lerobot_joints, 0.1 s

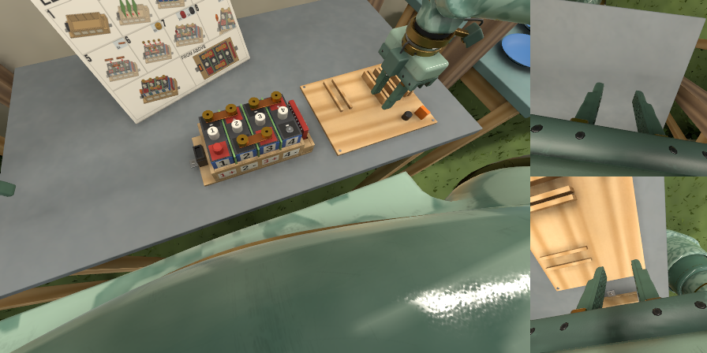R joints 112 86 -112 125 119 -101 -19, 354 -391 129, 0 1 -100, -100 1 0, 37. L joints 91 80 -80 124 129 -115 74, 372 368 174, 0 0 -100, 13 99 0, 42. Torso joints 344. Base. Head -20 68. Camera 118 -20 497, 36 -13 -92, -34 -94 0
{"right_j1.pos": 112.0, "right_j2.pos": 85.6, "right_j3.pos": -111.9, "right_j4.pos": 124.7, "right_j5.pos": 118.7, "right_j6.pos": -100.7, "right_j7.pos": -19.1, "right_grip.pos": 33, "left_j1.pos": 90.8, "left_j2.pos": 80.1, "left_j3.pos": -80.3, "left_j4.pos": 123.6, "left_j5.pos": 129.5, "left_j6.pos": -115.1, "left_j7.pos": 73.9, "left_grip.pos": 39, "t1.pos": 344.1, "forward.pos": 0.0, "left.pos": 0.0, "turn_left.pos": 0.0, "pan.pos": -20.1, "tilt.pos": 67.5}

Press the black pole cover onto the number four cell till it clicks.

{"right_j1.pos": 109.2, "right_j2.pos": 90.9, "right_j3.pos": -111.6, "right_j4.pos": 117.8, "right_j5.pos": 115.9, "right_j6.pos": -98.9, "right_j7.pos": -31.7, "right_grip.pos": 33, "left_j1.pos": 90.9, "left_j2.pos": 80.1, "left_j3.pos": -80.3, "left_j4.pos": 123.6, "left_j5.pos": 129.5, "left_j6.pos": -115.2, "left_j7.pos": 74.0, "left_grip.pos": 39, "t1.pos": 344.1, "forward.pos": 0.0, "left.pos": 0.0, "turn_left.pos": 0.0, "pan.pos": -19.9, "tilt.pos": 67.5}
